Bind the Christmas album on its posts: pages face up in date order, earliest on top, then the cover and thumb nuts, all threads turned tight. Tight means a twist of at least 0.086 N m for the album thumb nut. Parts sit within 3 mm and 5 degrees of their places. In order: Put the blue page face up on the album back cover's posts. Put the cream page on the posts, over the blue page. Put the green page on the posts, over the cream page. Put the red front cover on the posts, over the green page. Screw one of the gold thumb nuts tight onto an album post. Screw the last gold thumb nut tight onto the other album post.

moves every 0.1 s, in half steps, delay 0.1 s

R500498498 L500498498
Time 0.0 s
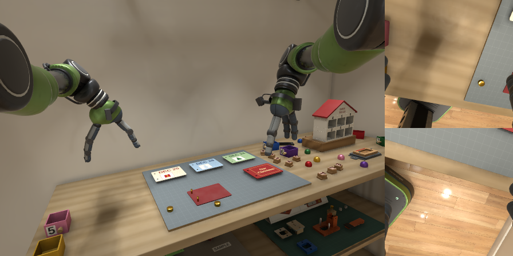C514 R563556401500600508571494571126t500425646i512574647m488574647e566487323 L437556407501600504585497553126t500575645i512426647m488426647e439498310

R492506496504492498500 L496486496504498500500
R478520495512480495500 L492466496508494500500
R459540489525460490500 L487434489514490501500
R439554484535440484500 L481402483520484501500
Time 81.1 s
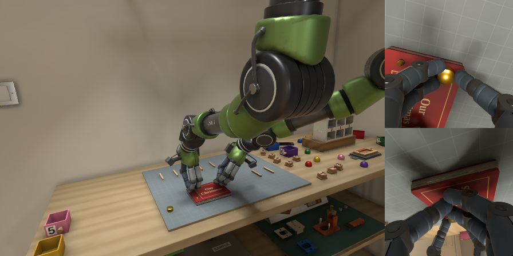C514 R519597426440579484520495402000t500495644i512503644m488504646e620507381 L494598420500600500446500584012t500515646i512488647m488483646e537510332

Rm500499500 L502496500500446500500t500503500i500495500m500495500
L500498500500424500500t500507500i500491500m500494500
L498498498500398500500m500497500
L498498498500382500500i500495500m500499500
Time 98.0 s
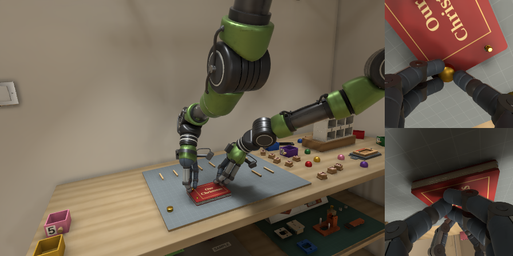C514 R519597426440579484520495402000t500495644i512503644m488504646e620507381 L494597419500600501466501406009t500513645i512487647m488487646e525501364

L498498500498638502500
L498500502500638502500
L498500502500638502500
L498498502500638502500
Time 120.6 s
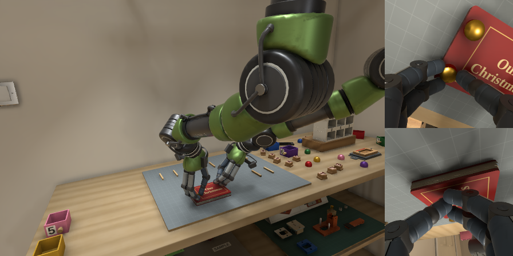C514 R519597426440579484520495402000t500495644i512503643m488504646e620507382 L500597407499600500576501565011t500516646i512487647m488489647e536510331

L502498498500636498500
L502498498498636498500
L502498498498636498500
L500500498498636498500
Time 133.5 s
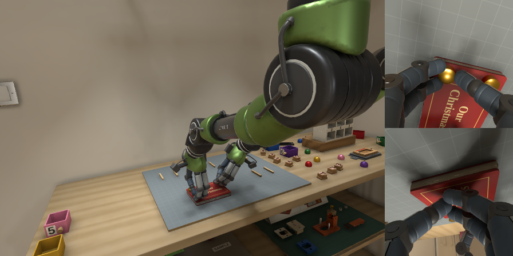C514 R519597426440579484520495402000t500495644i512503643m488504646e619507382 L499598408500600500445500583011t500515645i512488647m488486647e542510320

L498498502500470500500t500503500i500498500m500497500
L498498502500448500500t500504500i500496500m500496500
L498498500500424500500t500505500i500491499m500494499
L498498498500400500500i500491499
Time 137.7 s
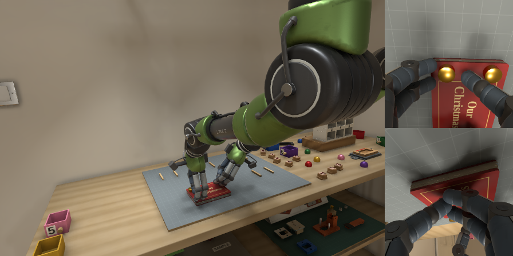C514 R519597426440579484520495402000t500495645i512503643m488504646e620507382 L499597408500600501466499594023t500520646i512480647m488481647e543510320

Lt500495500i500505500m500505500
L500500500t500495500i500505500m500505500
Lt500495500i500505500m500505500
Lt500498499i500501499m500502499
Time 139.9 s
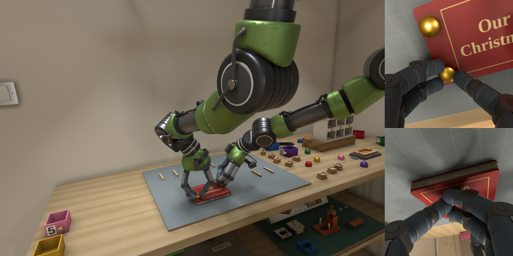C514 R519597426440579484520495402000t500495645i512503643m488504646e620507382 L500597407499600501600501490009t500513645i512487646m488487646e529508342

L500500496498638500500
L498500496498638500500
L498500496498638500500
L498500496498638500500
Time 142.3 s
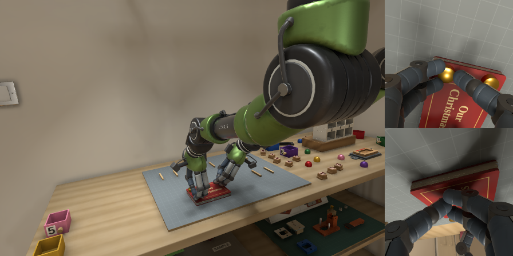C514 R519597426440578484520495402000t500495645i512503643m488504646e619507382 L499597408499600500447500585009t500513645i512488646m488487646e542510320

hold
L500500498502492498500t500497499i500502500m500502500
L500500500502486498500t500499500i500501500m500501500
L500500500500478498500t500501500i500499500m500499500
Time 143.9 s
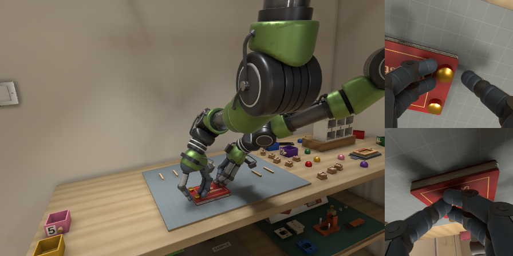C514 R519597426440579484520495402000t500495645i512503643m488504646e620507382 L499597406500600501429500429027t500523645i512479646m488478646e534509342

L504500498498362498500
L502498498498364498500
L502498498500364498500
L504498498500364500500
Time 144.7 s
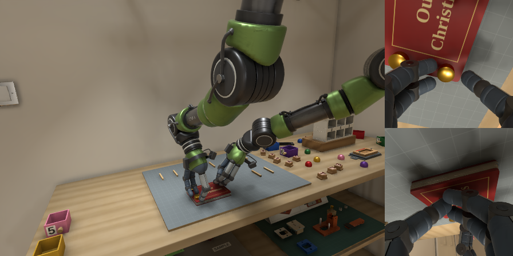C514 R519597426440579484520495402000t500495645i512503643m488504646e620507382 L500598407499600500562501421027t500523645i512479646m488478646e527506351

hold
hold
hold
L500498500500500500500
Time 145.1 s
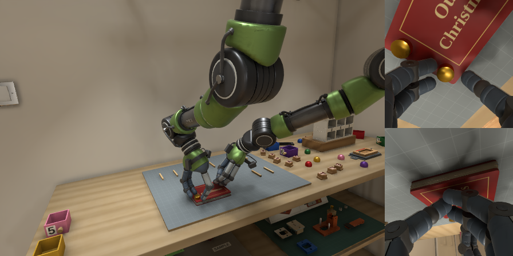C514 R519597426440579484520495402000t500495645i512503643m488504646e620507382 L500598406500600500577500437027t500523645i512479646m488478646e526506350

hold
Lt500495500i500504500m500504500
L500500500
Lt500495500i500504500m500504500
Lt500495500i500504500m500504500
Lt500495500i500504500m500504500
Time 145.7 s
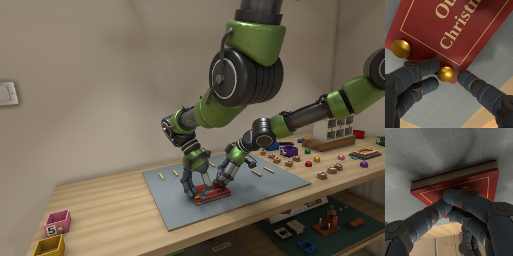C514 R519597426440579484520495402000t500495645i512503643m488504646e620507382 L500598407500600500577500437018t500517645i512482646m488482646e526506350

Lt500495500i500504500m500504500
Lt500495500i500499500m500504500
Lt500501500i500499500m500505500
Lt500489495i500509497m500507497
Rt500501499 Lt500479489i500518493m500515493
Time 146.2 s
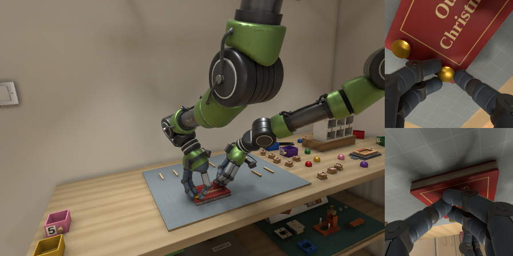C514 R519597426440579484520495402000t500495645i512502643m488504646e620507382 L500598407500600500577500437011t500513645i512484646m488487647e526506350

Lt500479489i500518493m500515493
Lt500482491i500516494
L500504500500510500500t500488494i500512495m500510496
L500504500500530500500t500487494
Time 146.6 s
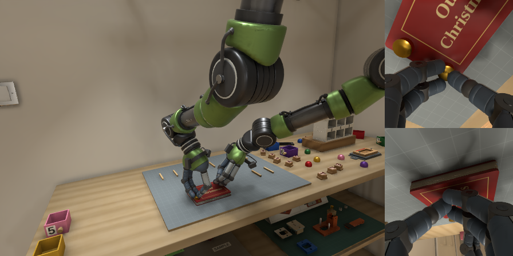C514 R519597426440578484520495402000t500494644i512502643m488504646e619507382 L500597407500600500577500436001t500507642i512488645m488490645e526506350

L500504502500554500500t500486493i500513494m500511495
L500504500500574500500
L500504500500588500500t500485492i500514494m500512495
L500504500498594500500
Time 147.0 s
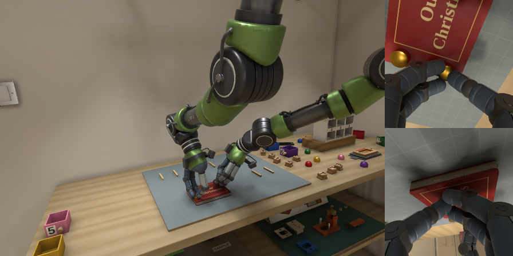C514 R519597426440579484520495402000t500494644i512502643m488504646e619507382 L499597407500600501548501412001t500507642i512488645m488490645e526506352

L500504500498596500500t500483491i500515493m500513494
L498504500498596500500
L498504500500598500500t500482490i500517493m500514493
L500504500500598500500
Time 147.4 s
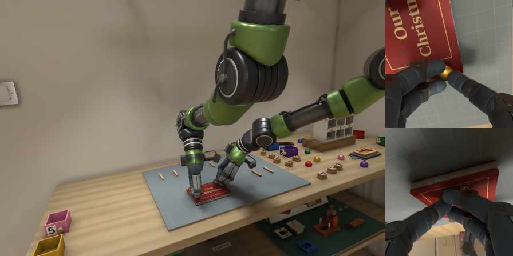C514 R519597426440578484520495402000t500494644i512502643m488504646e619507382 L499597407500600500495500400001t500507642i512488645m488490645e529506351

L500504500500598500500t500481489i500518492m500515493
Ri500503503 L500504500500598500500t500480488m500516492
L500504500500598502500t500479488i500519491
L500504500500598502500t500479487m500517491
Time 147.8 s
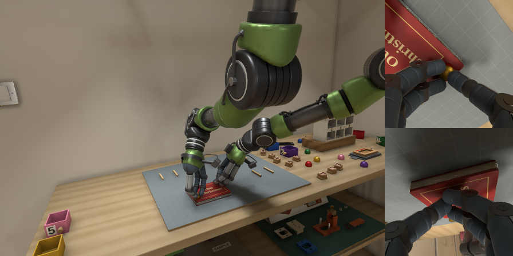C514 R519597426440579484520495402000t500494644i512502643m488504646e619507382 L499597407500600501449501414001t500507642i512488645m488490645e532508347

L500504502498598502500
L500504500498598502500
L500504500500598500500
L500504500500598500500
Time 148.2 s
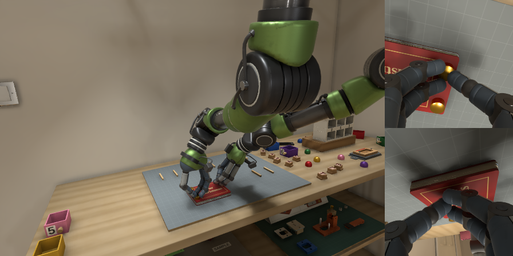C514 R519597426440578484520495402000t500494644i512502644m488504646e619507382 L498597407500600500408500461001t500507642i512488645m488490645e536509337

L500504500500598500500
L500504500500598502500
L500504500500598502500
L500504500500598502500
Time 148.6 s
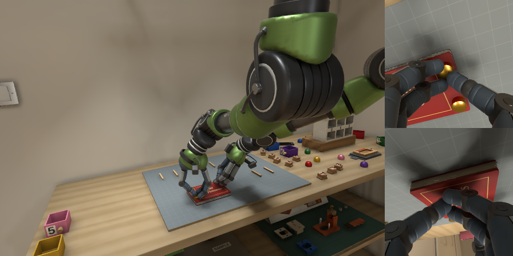C514 R519597426440578484520495402000t500494644i512502644m488504646e619507382 L498597408501600500401501515000t500506641i512486646m488493644e539510329

Ri500503502 L500502498500594502500
L500502498502586502500
L500504498502578502500
L500504496502572500500
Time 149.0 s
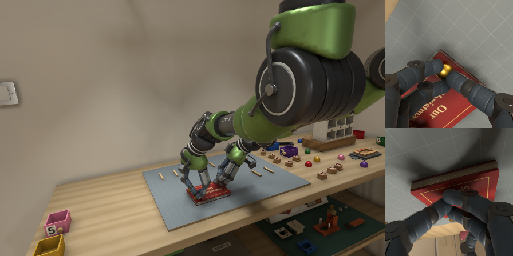C514 R519597426440578484520495402000t500494644i512503643m488504646e619507382 L499597409500600500418500557000t500506641i512485646m488496643e540510324

L500504496502562500500
L500504496502552500500i500522490m500508496
L500504496502536502500
hold
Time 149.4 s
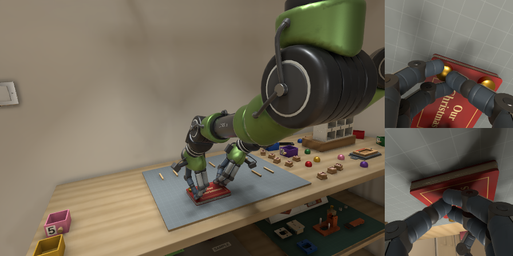C514 R519597426440578484520495402000t500494644i512502643m488504646e619507382 L499597408500600500442500581000t500505641i512487645m488499641e542510321

Rt500501500 L502504498500510500500
hold
hold
hold
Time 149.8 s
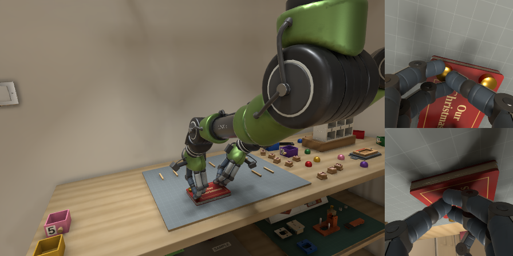C514 R519597426440579484520495402000t500494644i512502643m488504646e619507382 L499597408500600500447500585000t500505641i512487645m488499641e542510321

Lt500481489i500520492m500507496
Lt500489494i500514495m500501499
Lt500504501i500502499m500489503
Lt500515504i500493501m500481505
Lt500517504i500491502m500480506
Li500491502m500478506
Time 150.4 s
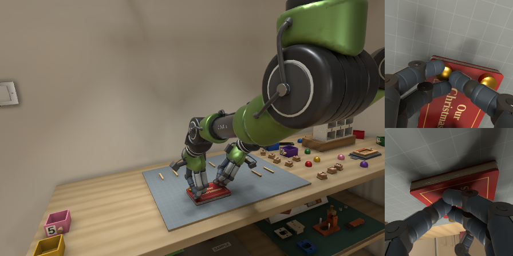C514 R519597426440578484520495402000t500494644i512502643m488504646e619507382 L498597409500600500447499585011t500516644i512484645m488494641e542510321

Lt500505501i500492502m500478507
Li500498501m500476507
Li500501500m500476507
Lm500475506
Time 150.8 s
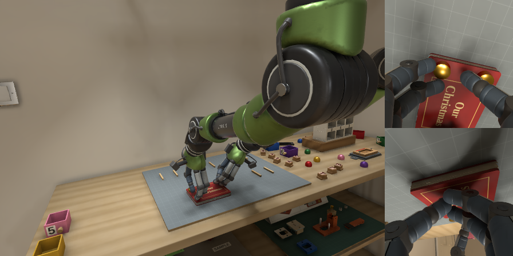C514 R519597426440578484520495402000t500494644i512503643m488504646e619507382 L499597409500600500447499585024t500521645i512478647m488482645e542510321

Lm500484504
Lm500505499
Lm500512498
hold
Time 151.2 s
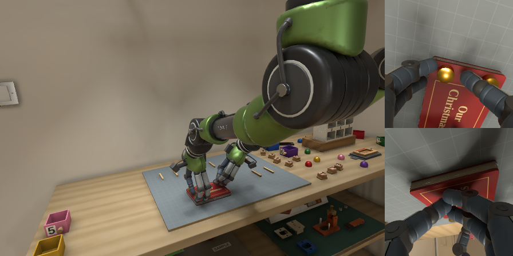C514 R519597426440579484520495402000t500494644i512502643m488504646e619507382 L499598408500600500447500585028t500521645i512479647m488473648e542510321

Lm500506499
L500498498500496500500t500501500i500499500m500502499
L500496498500490500500
L500496498500486500500
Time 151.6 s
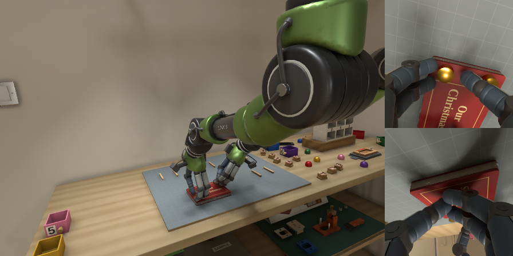C514 R519597426440578484520495402000t500494644i512502643m488504646e619507382 L499598408500600500445500584026t500522645i512479647m488479646e542510321

L500496500500482500500
L500498500500470500500
L498498502500452500500
L498500500500434500500
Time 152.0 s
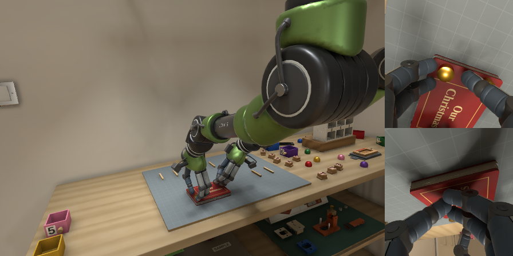C514 R519597426440578484520495402000t500494644i512502643m488504646e619507382 L499597408500600500435500576027t500522645i512478647m488479646e542510321

L498500498500418500500
L500500498500412502500
L500500498502414502500
L500498500502432502500
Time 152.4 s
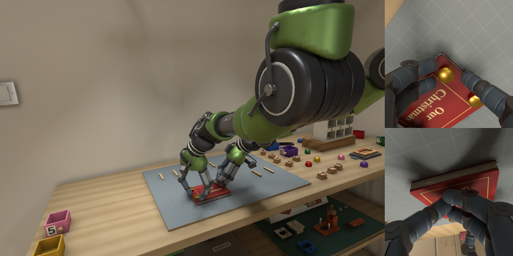C514 R519597426440578484520495402000t500494644i512502643m488504646e619507382 L498597408500600500406500534027t500522645i512478647m488479646e540510325

hold
L500498500500482500500
hold
hold
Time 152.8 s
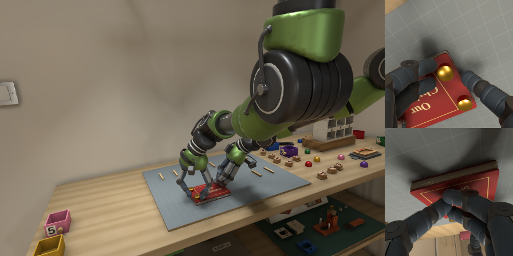C514 R519597426440578484520495402000t500494644i512503643m488504646e619507382 L498597408500600500401500517027t500522645i512478647m488479646e539510328

hold
Lt500496500i500505500m500503500
Lm500504500
Lt500495500i500505500
Lt500495500i500506500m500504500
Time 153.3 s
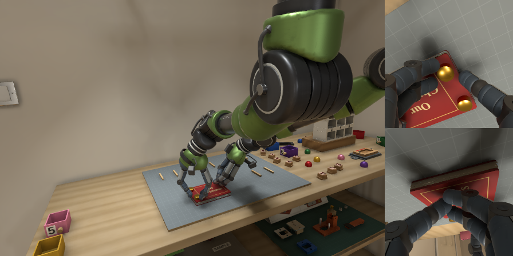C514 R519597426440578484520495402000t500494644i512503643m488504646e619507382 L498597408500600500401500517020t500519645i512482647m488481646e539510328

Lt500495500i500506500m500504500
Lt500495500i500503499m500504500
Lt500495500i500500499m500504500
Lt500495500m500504500
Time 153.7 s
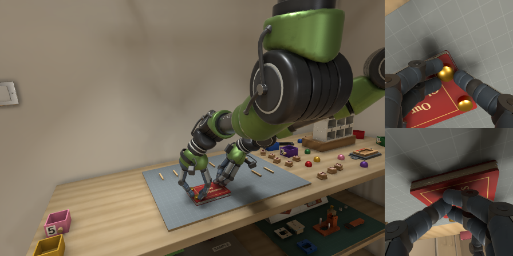C514 R519597426440578484520495402000t500494644i512502643m488504646e619507382 L498597408500600500401500517010t500512646i512484647m488486647e539510328

Lt500499500i500502500m500501500
Lt500495497i500507498m500503498
L502502498500502500500t500494497i500508498m500505498
L502504498500508500500
L504506498500516500500
L502506498500524500500t500496499
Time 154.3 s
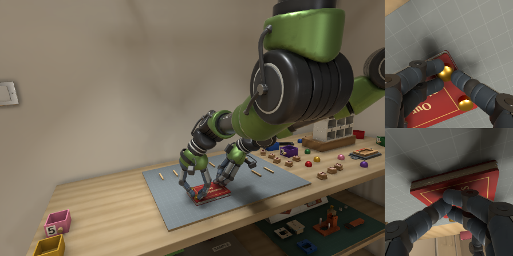C514 R519597426440578484520495402000t500494644i512502643m488504646e619507382 L499597408500600500402500521007t500511645i512486646m488488646e539510327

L502504498500530500500m500502500
L502504498500546500500
L502504500500562500500i500505499
L502506500500570500500
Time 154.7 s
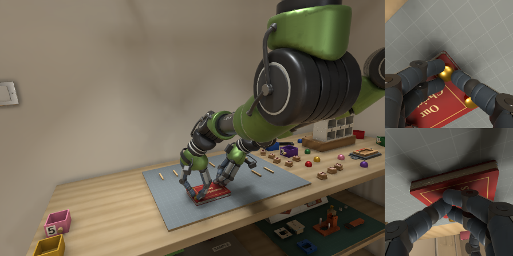C514 R519597426440578484520495402000t500494644i512502643m488504646e619507382 L499597408500600500410500544006t500511645i512487646m488489646e540510324

L502506498500570500500
L502506498500564500500
L502506498500558502500
L502506498500550502500
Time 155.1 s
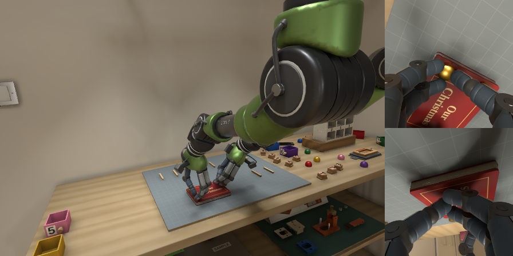C514 R519597426440578484520495402000t500494644i512502643m488504646e619507382 L499597408500600500432500574005t500510645i512486647m488491645e541510321

L500506496500540500500
L500506496500526500500
hold
hold
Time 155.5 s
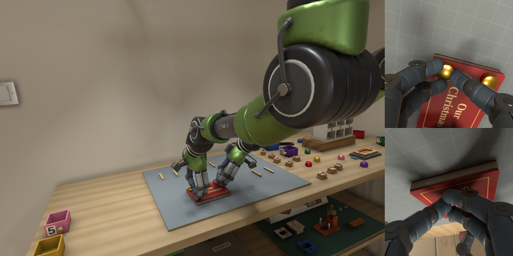C514 R519597426440578484520495402000t500494644i512502643m488504646e619507382 L499597408500600500446499584004t500510644i512485647m488492645e542510320

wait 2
Li500506498
Lt500501500i500503499m500496501
Lt500507501i500498499m500491501
Lt500511501i500495499m500488501
Lt500512501i500495499m500487502
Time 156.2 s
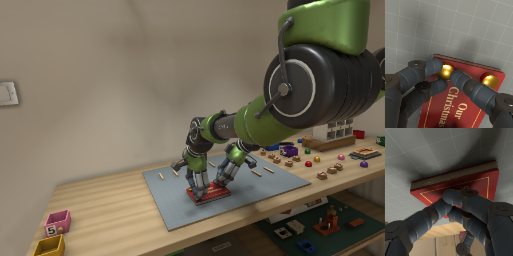C514 R519597426440578484520495402000t500494644i512502643m488504646e619507382 L499597408500600501447499585006t500511644i512484647m488491645e542510320

Lt500509501m500491502
Lt500503500i500498500m500497500
Ri500502503
Lt500499500m500501500
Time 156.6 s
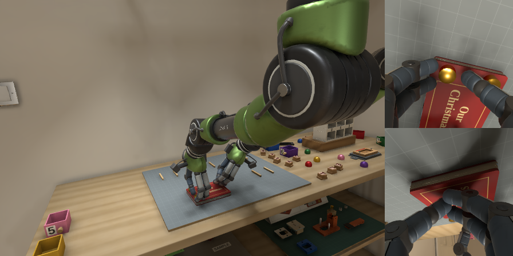C514 R519597426440579484520495402000t500494644i512502643m488504646e619507382 L499598408500600500447500585026t500522645i512480646m488479646e542510320

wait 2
R512494501t500499500i500506503m500502500 L500484498t500509500i500491500m500491500
R522478505500502496500t500486501i500517504m500513501 L500466496502496500500t500517500i500482500m500482500
R539448510504502492500t500476501i500524503m500520501 L501438486508484502500t500521500i500479500m500479500
R553418517509502489500t500472500i500528501m500527500 L504418472516472507500
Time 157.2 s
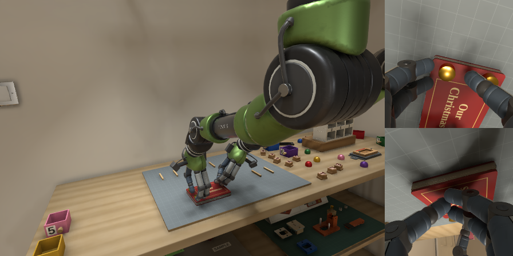C514 R521596426441579484519495402006t500487645i512511647m488510647e624508380 L499595408500600501446499584047t500533646i512469647m488469647e543510318

R569400522513502483500t500481500 L505406454525454510500
R576396529517502477500 L503406444533442510500
R572404531518504475500 L502418444538440508500
R562418530517504477500 L499434452536448506500
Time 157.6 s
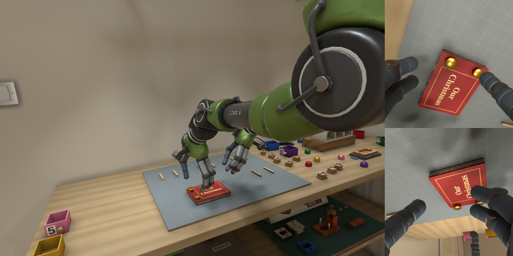C514 R532580431450586492518501402052t500464646i512534647m488533646e635510374 L499580401493599514426485566069t500544646i512458646m488458647e550506302

R547440523513504481500t500501500m500501500 L498454464528462504500
R531462516509502487500t500501500 L498472476518474501500
R517480509 L499486488510486501500
Ri500499500 L500494494
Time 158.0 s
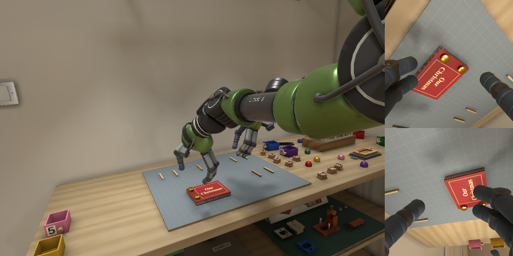C514 R540570435459591499516506402053t500464646i512535647m488534646e638510372 L499572395487595527414475545070t500544646i512458646m488458647e552503294

hold
hold
hold
hold
